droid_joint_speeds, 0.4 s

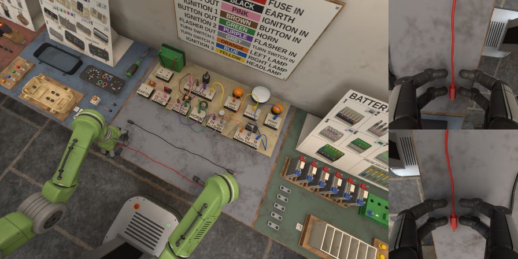R joints 10 -24 63 71 55 -142 46, 439 -264 -2, 0 0 -100, 100 -2 0, 18, tips 18 -17 131, 18 17 131, -18 17 131, -18 -17 131. L joints -2 -22 53 83 62 -150 70, 428 185 -3, 0 0 -100, -99 -10 0, 18, tips 18 17 130, 18 -17 130, -18 -17 131, -18 17 130. Torso joints 716. Base. Camera 393 -211 790, 29 16 -94, 46 -89 -1

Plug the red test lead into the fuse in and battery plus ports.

[0.00, 0.00, 0.00, 0.00, 0.00, 0.00, 0.00, 0.96, 0.000, 0.005, 0.000, 0.000, -0.012, 0.000, 0.000, -0.009, 0.000, 0.000, 0.012, 0.000, 0.00, 0.00, 0.00, 0.00, 0.00, 0.00, 0.00, 0.95, 0.000, -0.006, 0.000, 0.000, 0.009, 0.000, 0.000, 0.007, 0.000, 0.000, -0.009, 0.000, 0.000, 0.000, 0.000, 0.000]
